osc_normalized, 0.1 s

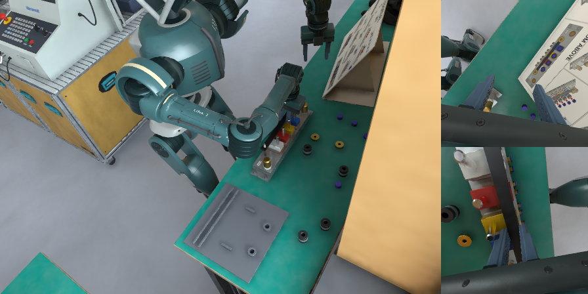R 330 81 83, -13 1 -99, -99 8 13, 17. L 349 339 167, 0 0 -100, 90 43 0, 64. Base. Camera 669 -676 961, -43 48 -76, 86 49 -17

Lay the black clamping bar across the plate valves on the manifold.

[0.001, -0.006, -0.007, 0.005, -0.070, 0.001, 0.83, 0.000, 0.000, 0.000, 0.000, 0.000, 0.000, -0.17, 0.000, 0.000, 0.000]
